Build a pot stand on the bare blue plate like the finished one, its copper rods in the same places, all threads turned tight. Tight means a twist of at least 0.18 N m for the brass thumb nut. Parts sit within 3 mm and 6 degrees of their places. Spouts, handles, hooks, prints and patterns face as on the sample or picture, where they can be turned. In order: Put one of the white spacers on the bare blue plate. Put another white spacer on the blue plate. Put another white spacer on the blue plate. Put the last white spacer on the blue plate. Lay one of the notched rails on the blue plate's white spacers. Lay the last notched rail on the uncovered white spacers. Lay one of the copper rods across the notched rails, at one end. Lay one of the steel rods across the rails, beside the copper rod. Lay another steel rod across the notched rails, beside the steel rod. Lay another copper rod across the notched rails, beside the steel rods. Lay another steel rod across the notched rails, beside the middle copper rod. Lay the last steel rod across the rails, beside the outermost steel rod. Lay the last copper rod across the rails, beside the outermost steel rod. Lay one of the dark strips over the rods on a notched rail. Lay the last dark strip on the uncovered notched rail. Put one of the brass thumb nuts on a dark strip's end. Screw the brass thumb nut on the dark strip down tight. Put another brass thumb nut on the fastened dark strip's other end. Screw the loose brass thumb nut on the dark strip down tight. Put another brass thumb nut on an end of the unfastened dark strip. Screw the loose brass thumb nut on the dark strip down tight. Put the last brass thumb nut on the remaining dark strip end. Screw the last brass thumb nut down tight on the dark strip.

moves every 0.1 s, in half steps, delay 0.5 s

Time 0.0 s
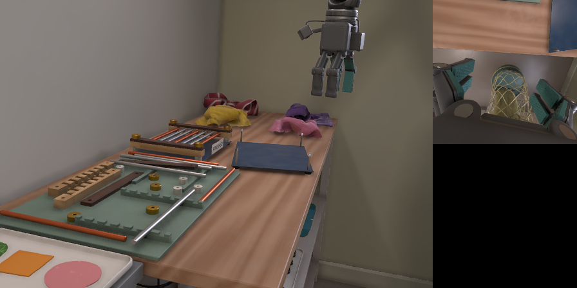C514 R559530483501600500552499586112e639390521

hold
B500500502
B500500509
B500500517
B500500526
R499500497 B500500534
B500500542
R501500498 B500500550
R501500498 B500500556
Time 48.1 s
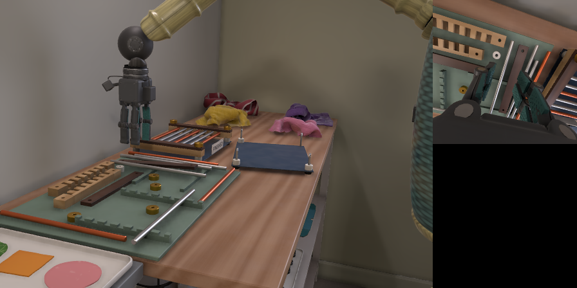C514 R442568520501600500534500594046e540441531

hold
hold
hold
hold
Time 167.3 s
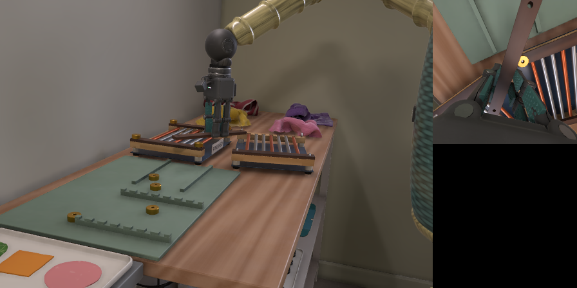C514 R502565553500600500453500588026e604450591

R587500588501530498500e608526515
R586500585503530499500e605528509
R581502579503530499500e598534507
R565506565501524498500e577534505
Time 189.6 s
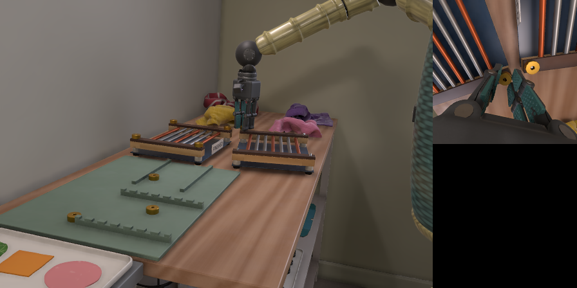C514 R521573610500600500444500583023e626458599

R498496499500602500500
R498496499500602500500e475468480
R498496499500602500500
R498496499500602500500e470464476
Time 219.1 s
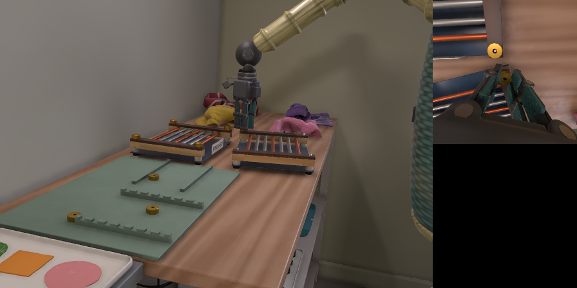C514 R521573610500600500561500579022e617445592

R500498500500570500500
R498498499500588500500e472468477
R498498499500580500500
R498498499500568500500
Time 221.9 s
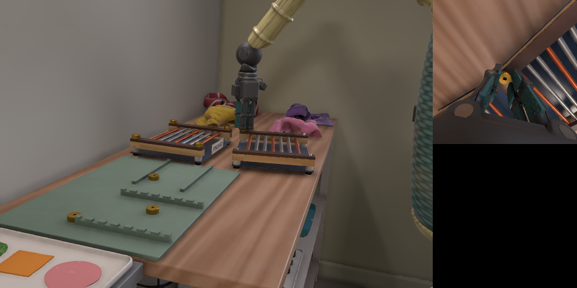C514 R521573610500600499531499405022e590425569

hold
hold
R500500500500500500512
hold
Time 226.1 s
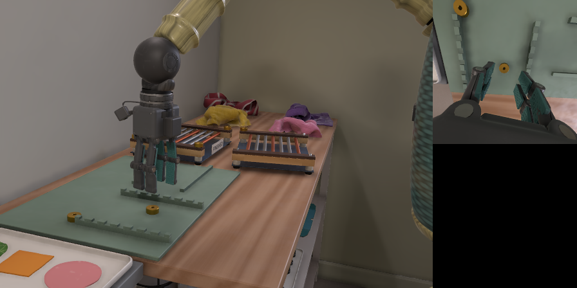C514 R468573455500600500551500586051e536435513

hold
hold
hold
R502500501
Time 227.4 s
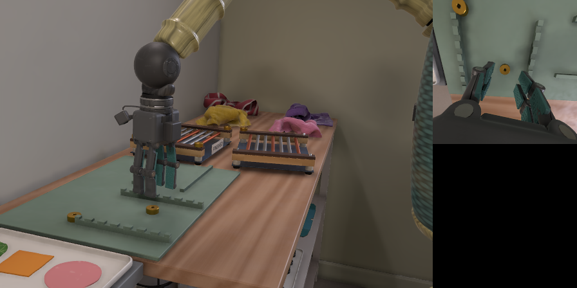C514 R467576455500600500553500585051e534437512

R500504500
hold
hold
R501500498500500500465
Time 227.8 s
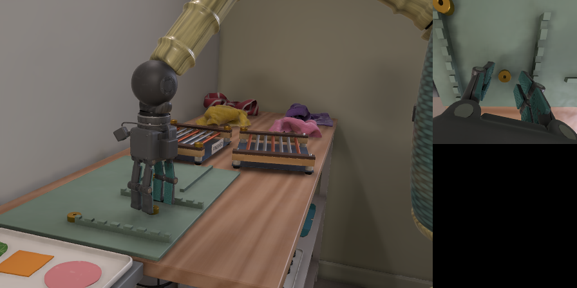C514 R466584455500600500557500582051e531441511

hold
hold
hold
hold
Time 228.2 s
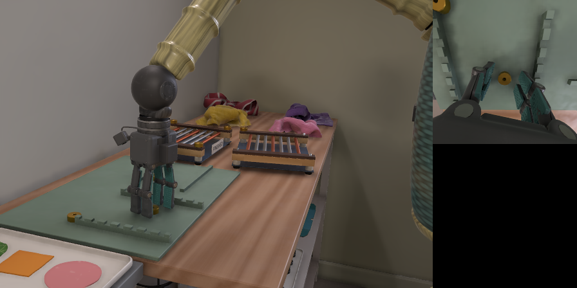C514 R466585455500600500557500582051e531441510

hold
R500496500500500500492
R500478500
R502456501
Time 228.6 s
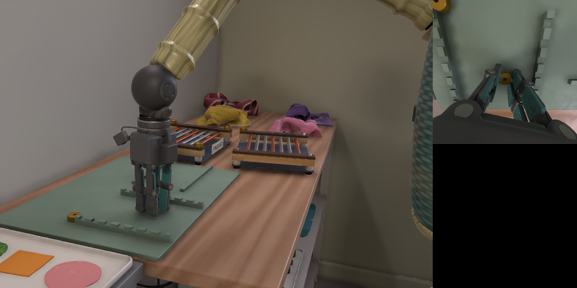C514 R467585455500600500557500582022e531441510

R505436504500498500500e526466521
R510426512500492500500e534464534
R526434538500476500500e545464557
R548452565501460498500e553472582
R563472583499448497500e559484599
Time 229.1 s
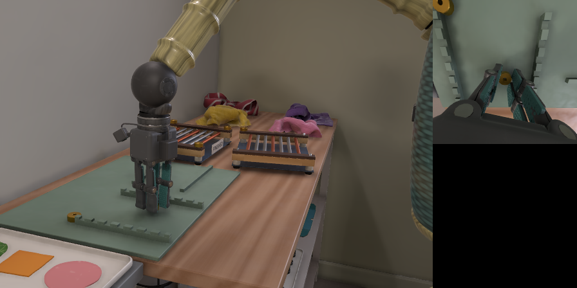C514 R466580455500600500556500583022e533438511

R572490593499442497500e563496605
R572500598501438498500e567504606
R572500598501438498500e572508606
R575500596501438498500e577512603
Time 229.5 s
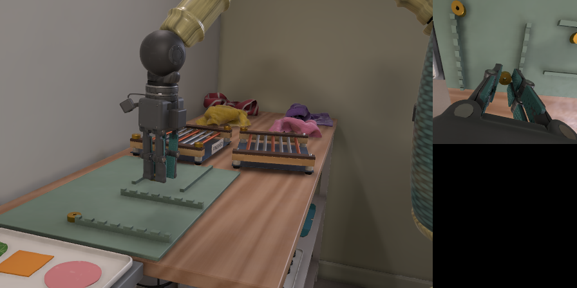C514 R472566463499600500541500591022e542430523

R574500598501438498500e583514599
R574502598500438500500e590518596
R572500598500438500500e596520591
R574500598503438499500e600524586
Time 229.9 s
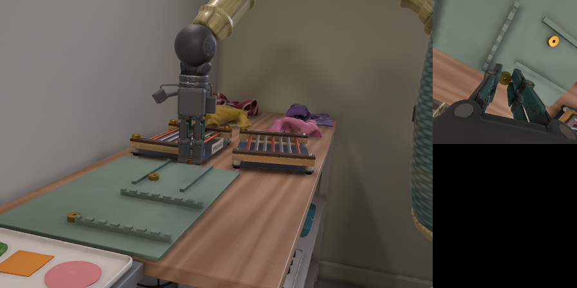C514 R488565484500600499496501600022e557430546

R574500598503438499500e605526580
R574502598501438498500e611528574
R572500598501438498500e616532567
R572500598503438499500e621534560
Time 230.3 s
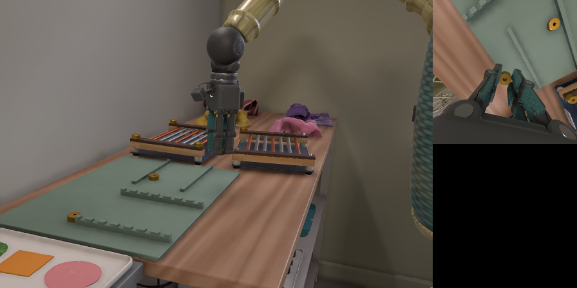C514 R504565506499600499451501587022e577434568

R572500598502438501500e625536553
R574500598501438498500e627540548
R574500598501438498500e628546539
R572502598501438498500e629552531
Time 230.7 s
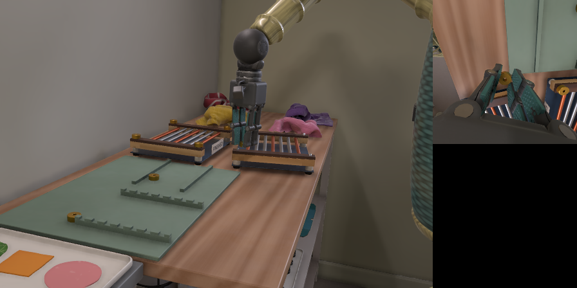C514 R520565528500600499416500555022e602441586

R572500598503438499500e630554523
R574500598503438499500e631558515
R574500598501440498500e625566508
R572500599501438498500e621576502
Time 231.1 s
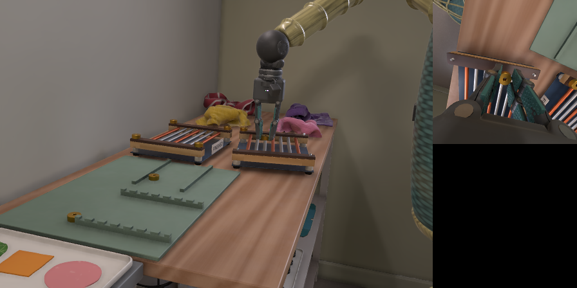C514 R536565550500600499400500510022e631450597

R572500599503438499500e619584495
R571502597503440499500e610594490
R569502590501442498500
R556506574501452498500
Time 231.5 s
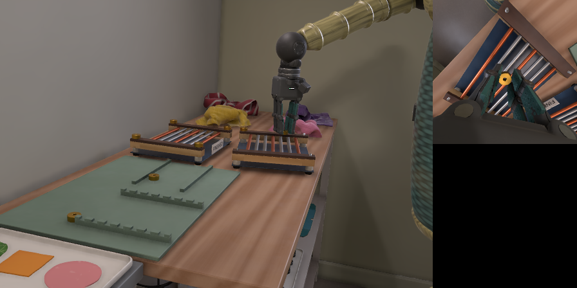C514 R552565571500600499407499463022e661465601

R541512556503466499500
R523512534503480499500
R511510517503490499500
R504506506503496499500
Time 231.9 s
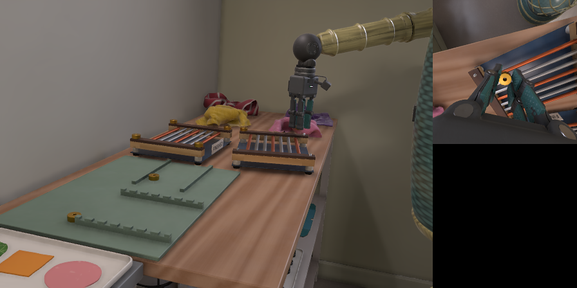C514 R567565593499600499433499426022e686486599

hold
R498500499
hold
hold
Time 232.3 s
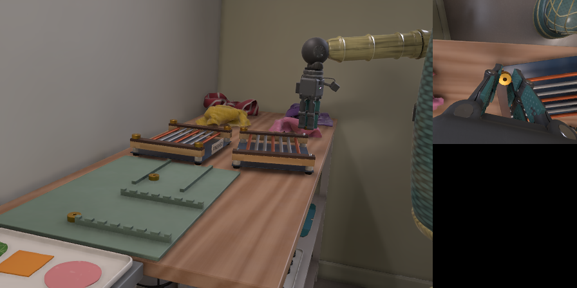C514 R573568601500600500448500415022e693497597

hold
R495502507
R489504513
R489506513
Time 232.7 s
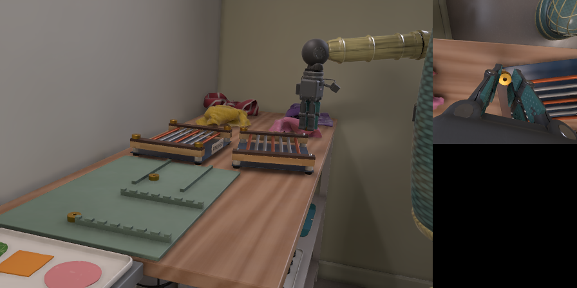C514 R573568601500600500448500414022e693497597

R493510508
R497512503
R499510502
R500508500
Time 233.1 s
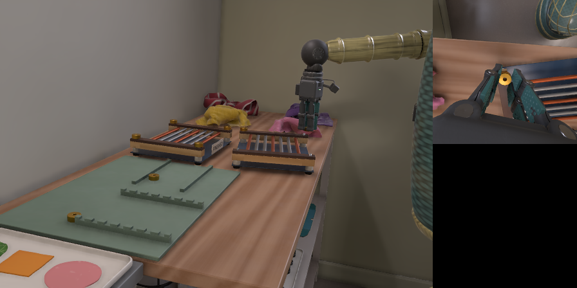C514 R572569603500600500448500415022e691495598

hold
hold
R500506500501542498500
R500506500501584498500
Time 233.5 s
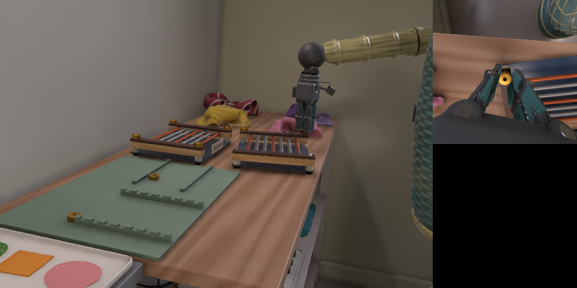C514 R571572605499600500448499415022e690493598

R500506500501598498500
R501506498501600498500
R501506498501602498500
R500504500501602498500
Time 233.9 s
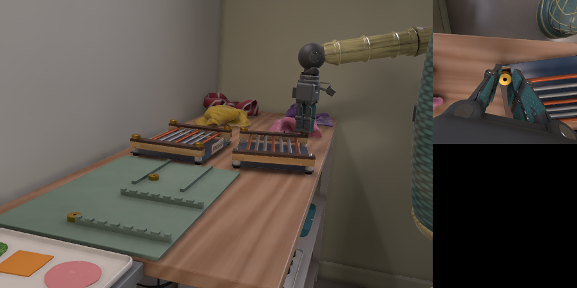C514 R571572605500600500438500422022e689492598

R500504500499602497500e502502501
R500504500499604497500
R501504498501604498500
R500502500501602498500
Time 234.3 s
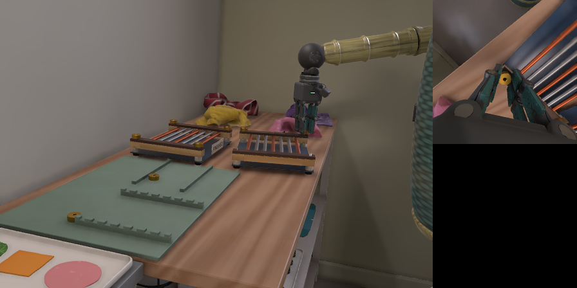C514 R571572605500600500401500485022e689492598

R500502500499602497500
R500502500501604498500
R500502500499604497500
R500502500499602497500
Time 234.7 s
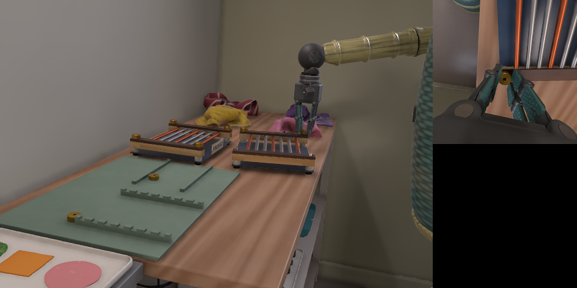C514 R571572605500600500414500551022e690493598

R500500500501602498500
R500500500501604498500e502502501
R500500500501604498500
R500500500501602498500
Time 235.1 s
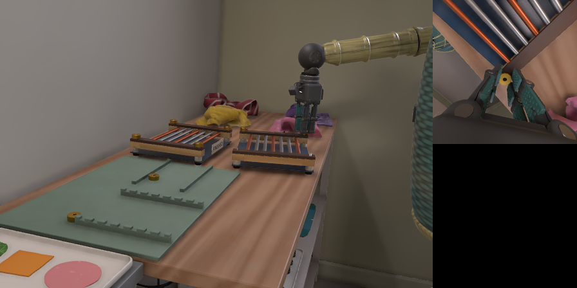C514 R571572605500600500483500599022e690492598

R500498500500602500500
R500498500500602500500
R500498500501604498500
R500498500501604498500
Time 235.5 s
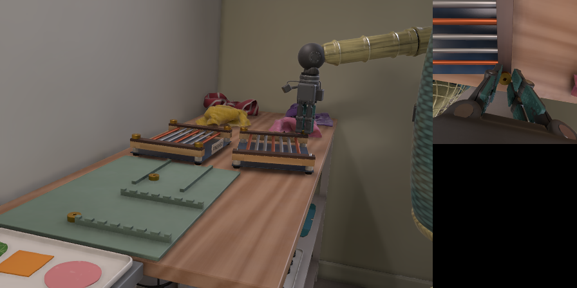C514 R571572605500600500557500582022e689492598

R500498500500604500500
R500496500501602498500
R500496500499602497500e497500501
R500496500500604500500
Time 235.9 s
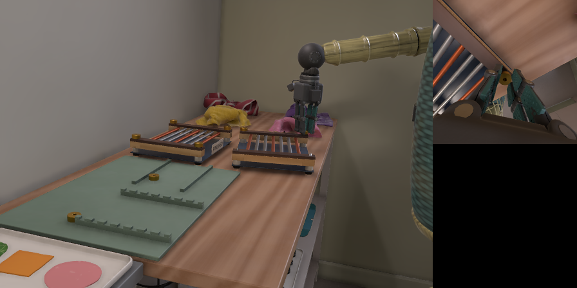C514 R571572605500600500598500519022e689492598

R500496500501604498500
R500494500501602498500
R500494500501574498500
R500494500500534500500
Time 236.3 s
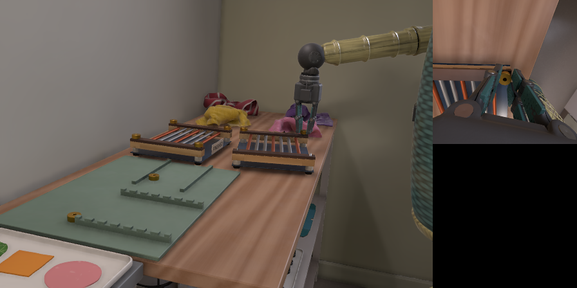C514 R571572605500600500583500445022e689492598

hold
hold
R500498500501500498510
R500500500501494498500
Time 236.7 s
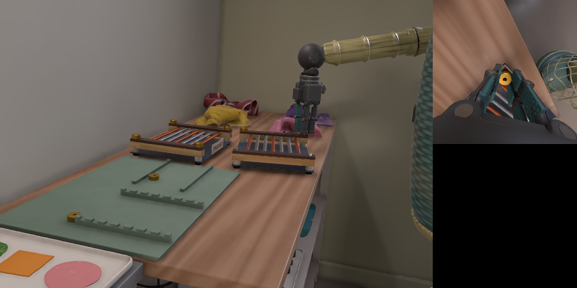C514 R571572605500600500529500404022e689492598

R501500498500458500500
R501500498500420500500
R501500498500404500500
R499498497500402500500
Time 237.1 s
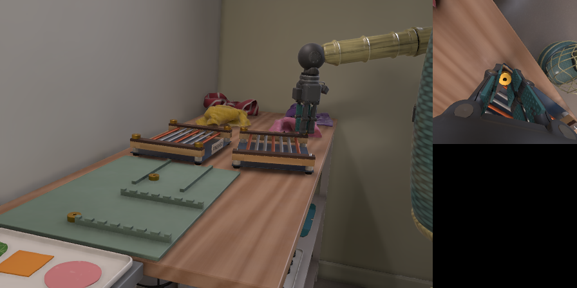C514 R571572605500600500525500403023e689492598

R499498497499400502500
R501498498499400502500
R500500500500400500500e497504501
R500500500500400500500
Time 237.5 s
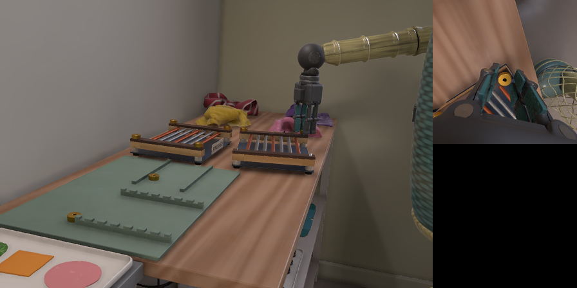C514 R571572605500600500568500427032e689491598

R499500497500400500500
R499498497500400500500
R501498498500400500500
R500498500500402500500
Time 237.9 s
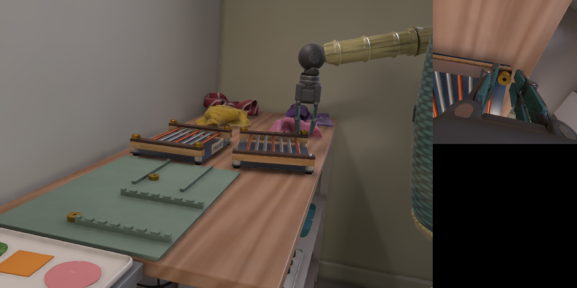C514 R571572605500600500600500494032e689492598

R498498499500402500500
R499498497499400502500
R501500498499400502500
R501500498500400500500
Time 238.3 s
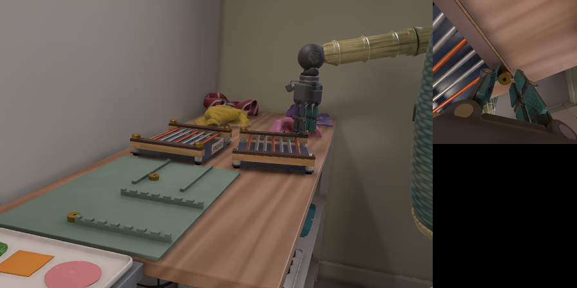C514 R571572605500600500576500565032e689492598

R500498500500400500500
R498498499500402500500e502508501
R499500497500402500500
R501500498499400502500
